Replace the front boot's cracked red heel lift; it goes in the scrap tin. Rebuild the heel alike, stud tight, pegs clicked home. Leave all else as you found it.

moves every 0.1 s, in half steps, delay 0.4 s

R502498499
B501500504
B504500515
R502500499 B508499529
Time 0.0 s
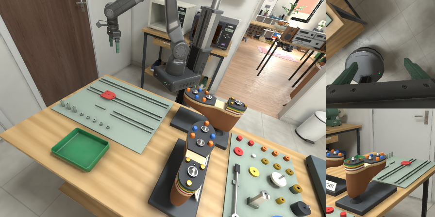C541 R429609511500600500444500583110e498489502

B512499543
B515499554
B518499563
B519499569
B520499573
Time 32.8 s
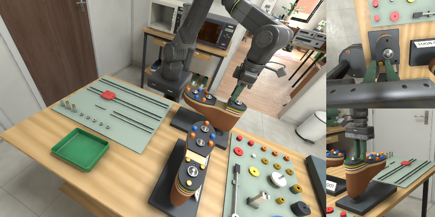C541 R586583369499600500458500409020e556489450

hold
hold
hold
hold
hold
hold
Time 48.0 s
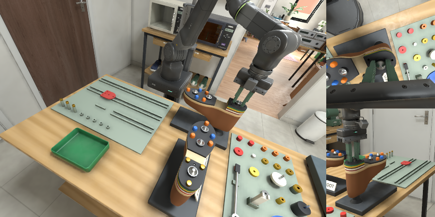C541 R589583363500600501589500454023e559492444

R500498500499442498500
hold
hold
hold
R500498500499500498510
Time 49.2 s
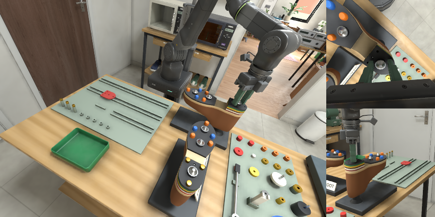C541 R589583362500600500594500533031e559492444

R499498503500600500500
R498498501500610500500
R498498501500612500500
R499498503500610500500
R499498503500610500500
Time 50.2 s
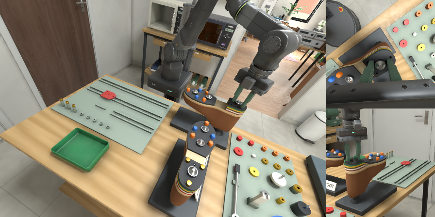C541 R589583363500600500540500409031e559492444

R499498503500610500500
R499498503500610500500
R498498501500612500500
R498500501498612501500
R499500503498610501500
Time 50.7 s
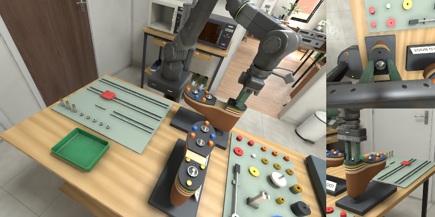C541 R589583363500600500441500419031e559492444

R499498503499610498500
R498498501499610498500
R498498501500610500500
R499498503500610500500
R499498503500612500500
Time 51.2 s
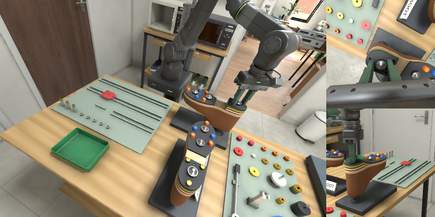C541 R589584363500600500401500511031e559492444

R499498503498612501500
R498498501498610501500
R499498503500610500500
R499498503499610498500
R498500501497610499500
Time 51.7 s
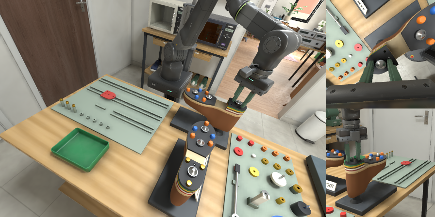C541 R589583363500600500460500592031e559492444

R498498501500612500500
R499498503500586500500
R499500503500542500500
hold
hold
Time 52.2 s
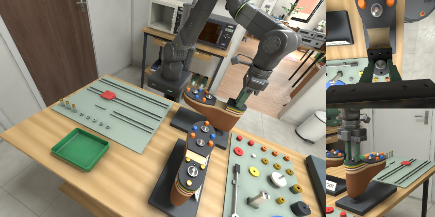C541 R589583363500600500559500581031e559492444

R498498501500498500469
hold
hold
R499498503
hold
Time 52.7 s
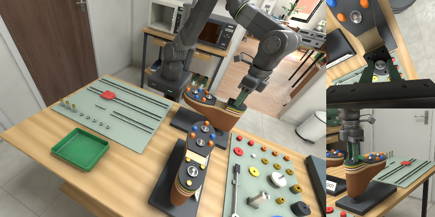C541 R589583363500600500573500569031e559492444

hold
R499498503500476500500
R499498503500432500500
R499498503500400500500
R499498503500390500500
R499498503500390500500
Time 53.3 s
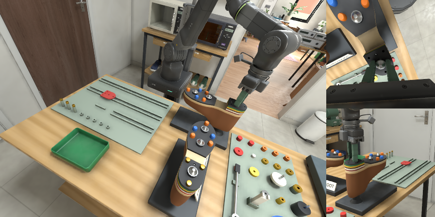C541 R589583362500600500571500571024e559492444

R499498503500390500500
R498498501500388500500
R498496501500388500500
R498496501500390500500
R498496501500390500500
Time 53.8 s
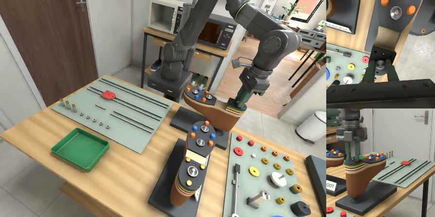C541 R589583363500600500485500599024e559492444

R500496500502390499500
R500496500502390499500
R500496500500388500500
R500496500498388501500
R500496500500390500500
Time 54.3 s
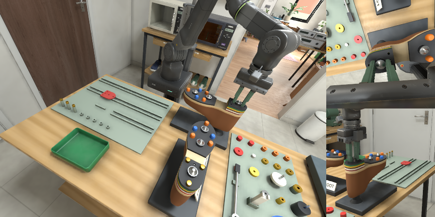C541 R589583363500600500407500536024e559492444

R500496500500390500500
R500496500499390498500
R502496499499388498500
R503496501499388498500
R503494501499390498500
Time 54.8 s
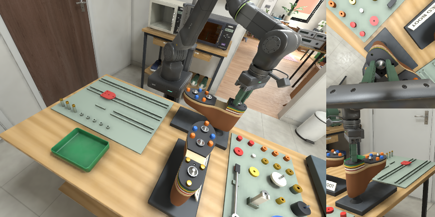C541 R589583363500600501422500438024e559492444

R503494501500390500500
R501494502502390499500
R501494502501390497500
R501494502501388497500
R501494502500388500500
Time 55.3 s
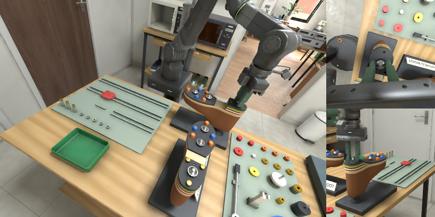C541 R589583363499600500514500401024e559492444

R502494504500390500500
R502494504500390500500
R502494504502388499500
R502494504502414499500
R499494503500460500500
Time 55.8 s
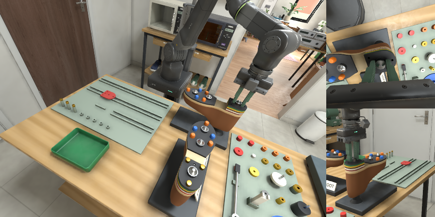C541 R589583362500600500593500463024e559492444

R499494503500490500500
hold
hold
R499494503500500500510
R499494503500500500507
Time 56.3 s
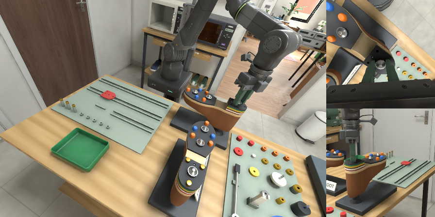C541 R589583362500600500595500532024e559492444

hold
hold
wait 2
R501500502500526500500
R499500503500570500500
R499500503500600500500
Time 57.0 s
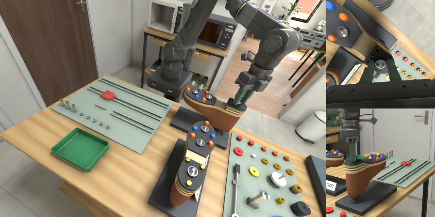C541 R589582363500600500595500532031e559492444

R499500503498608501500
R499498503498610501500
R499498503500610500500
R498498501499610498500
R498500501500612500500
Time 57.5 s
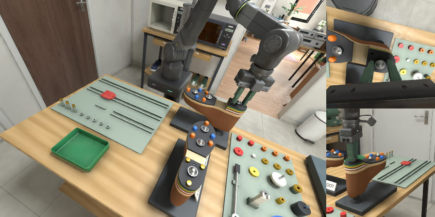C541 R589583363500600500595501468031e559492444

R497498503500612500500
R498500501498610501500
R498498501498610501500
R499498503500610500500
R499498503500610500500
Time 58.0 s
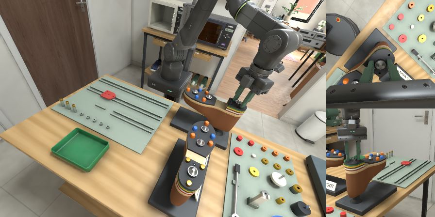C541 R589583363500600500519500402031e559492444

R499500503500612500500
R499500503500612500500
R498500501500610500500
R498498501499610498500
R499498503497610499500
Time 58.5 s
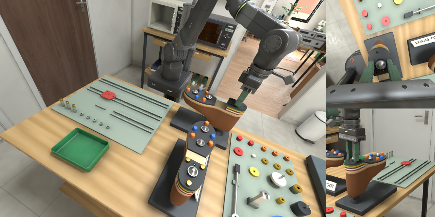C541 R589583363500600500425500434031e559492444

R499498503500610500500
R499500503500612500500
R498500501500612500500
R499498503500610500500
R498498501500610500500
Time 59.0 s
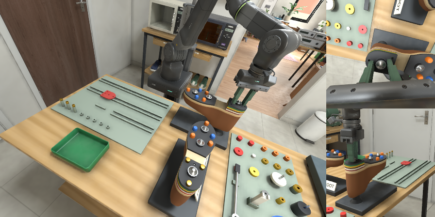C541 R589583363500600500405500531031e559492444

R498498501498610501500
R499500503498610501500
R499500503500610500500
R498498501499612498500
R498498501497612499500
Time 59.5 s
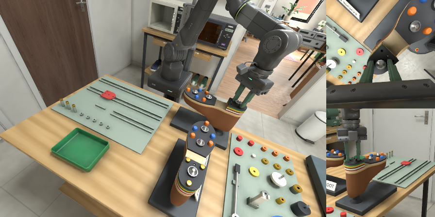C541 R589583362500600500480500598031e559492444

R499498503500586500500
R499498503500540500500
R499500503500510500500
hold
R499498503500500500469
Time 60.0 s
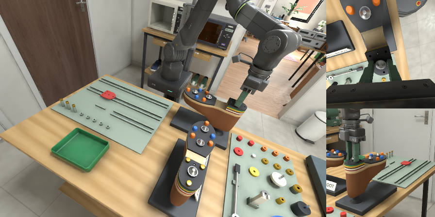C541 R589583363500600500570500572031e559492444

R498498501
hold
hold
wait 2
R499498503500474500500
R499498503500430500500
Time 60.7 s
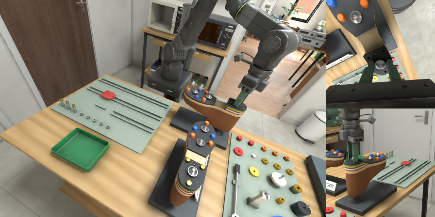C541 R589583362500600500573500568023e559492444

R499498503500400500500
R499498503500390500500
R499498503500390500500
R499498503500390500500
R498498501500388500500
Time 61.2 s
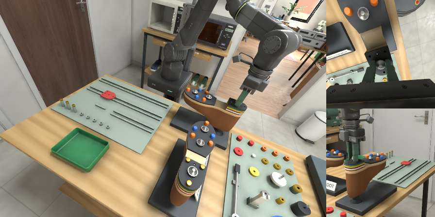C541 R589583363500600500546500589022e559492444

R498498501500388500500
R498496501500390500500
R498496501502390499500
R500496500500390500500
R500496500500390500500
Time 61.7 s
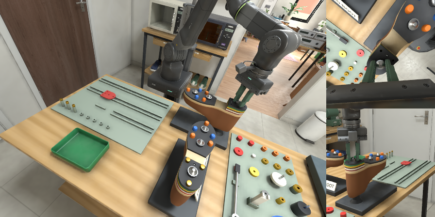C541 R589583363500600500446500584022e559492444

R500496500500388500500
R500496500500388500500
R500496500500390500500
R500496500499390498500
R500496500499388498500
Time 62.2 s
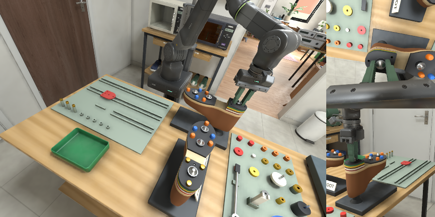C541 R589583363500600501400500496022e559492444

R502496499499388498500
R503496501500390500500
R503496501500390500500
R501496502500388500500
R501494502501388497500
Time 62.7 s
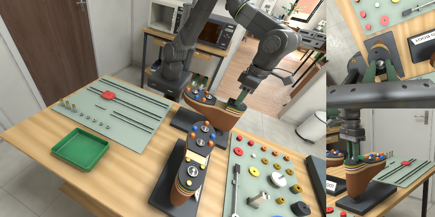C541 R589583363500600500454500411022e559492444

R501494502502390499500
R501494502500390500500
R501494502500388500500
R501494502500388500500
R501494502500390500500
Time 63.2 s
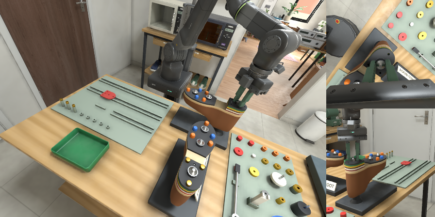C541 R589583363500600500553500416022e559492444

R501494502502390499500
R501494502502414499500
R501494502500458500500
hold
hold
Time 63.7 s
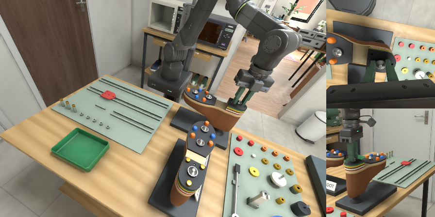C541 R589583362500600500600500504022e559492444

R499494503499500498510
R499494503499500498509
hold
hold
hold
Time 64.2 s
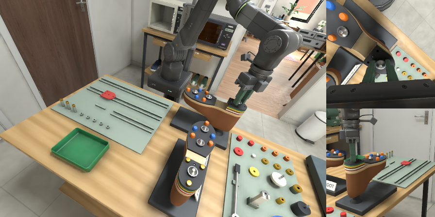C541 R589583362499600500595500533022e559492444

hold
R499500503500508500500
R499500503500548500500
R499500503500588500500
R498500501500606500500
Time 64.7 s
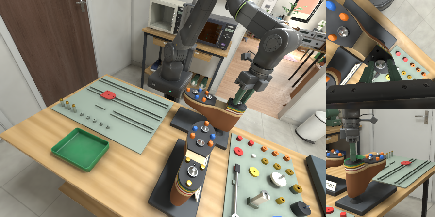C541 R589582363500600500595500533031e559492444

R498498501500610500500
R499498503500612500500
R499498503498612501500
R499500503498610501500
R499500503500610500500
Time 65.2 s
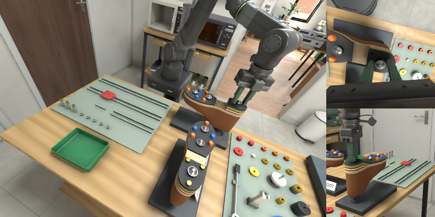C541 R589583362500600500595500468031e559492444

R498498501500610500500
R498498501500610500500
R499498503500612500500
R499500503500612500500
R498500501500610500500
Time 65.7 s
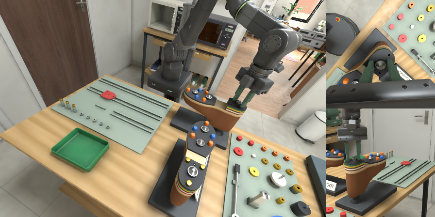C541 R589583363500600500520500402031e559492444

R498500501500610500500
R499498503498610501500
R499498503498610501500
R499498503499612498500
R498500501499612498500
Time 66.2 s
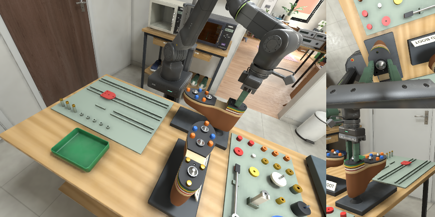C541 R589583362500600500425500434031e559492444

R498498501500610500500
R499498503500610500500
R499498503500610500500
R499500503500610500500
R498500501498612501500
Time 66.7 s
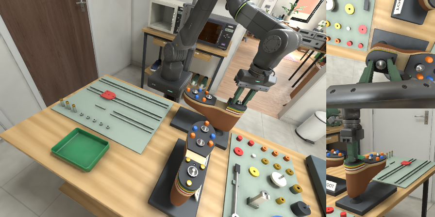C541 R589583363500600500405500532031e559492444

R498500501498612501500
R499498503499610498500
R499498503499610498500
R499498503500610500500
R499498503500602500500
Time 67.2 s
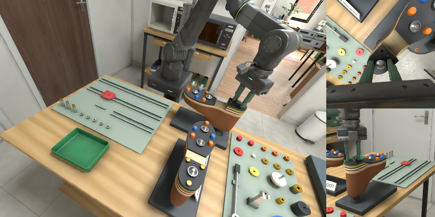C541 R589583362499600500491500600031e559492444

R498500501500564500500
R498498501500524500500
hold
R499498503498500501469
hold
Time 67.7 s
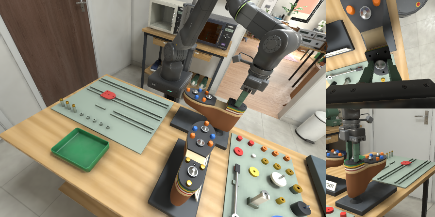C541 R589583363500600500570500572031e559492444

hold
hold
hold
hold
R499498503500492500500
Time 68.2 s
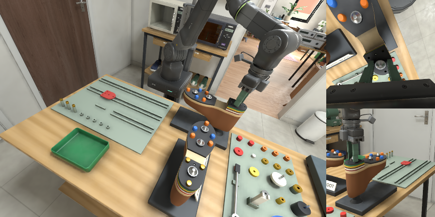C541 R589583363500600500573500568031e559492444

R499498503502452499500
R499498503502412499500
R499498503502394499500
R499498503502390499500
R499498503502388499500
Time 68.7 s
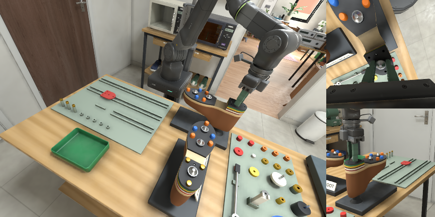C541 R589583363500600500562500578024e559492444

R499498503502388499500
R498498501502390499500
R498498501502390499500
R498498501501390502500
R500498500501390502500
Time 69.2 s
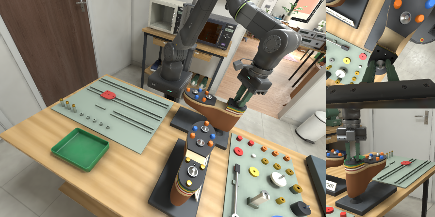C541 R589583363500600500465500594024e559492445

R500498500500388500500
R500498500500388500500
R500496500500390500500
R500496500500390500500
R500496500500388500500
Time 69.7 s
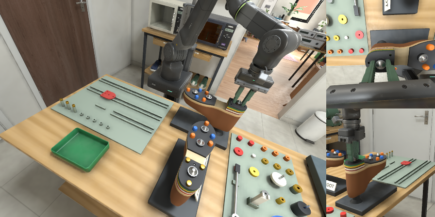C541 R589583363500600500401500517024e559492444

R500496500500388500500
R500496500500390500500
R501496502500390500500
R503496501500388500500
R503496501500388500500
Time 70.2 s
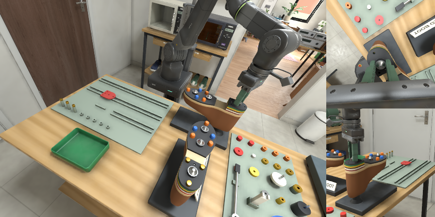C541 R589583363500600500445500417024e559492444

R501496502502390499500
R501496502501390497500
R501496502502388499500
R501496502502388499500
R501494502500390500500
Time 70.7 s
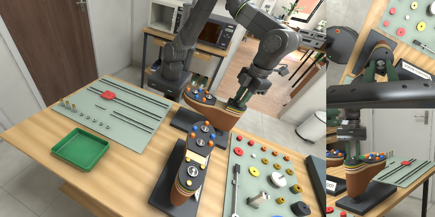C541 R589583363499600500535500406024e559492444

R501494502500390500500
R501494502502388499500
R501494502500396500500
R501494502500436500500
R501494502500478500500
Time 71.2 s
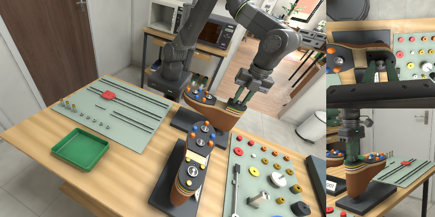C541 R589583362500600500599500483024e559492444

hold
hold
R499494503499500498510
R499494503499500498507
hold
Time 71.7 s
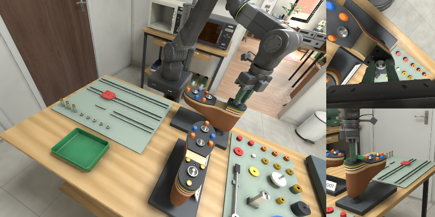C541 R589583362499600500595500532024e559492444

hold
hold
hold
R499500503500526500500
R499500503500570500500
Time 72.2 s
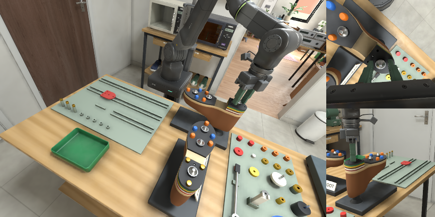C541 R589582363500600500595500533031e559492445

R499500503500600500500
R498500501500610500500
R498498501500610500500
R499498503500610500500
R499498503500610500500
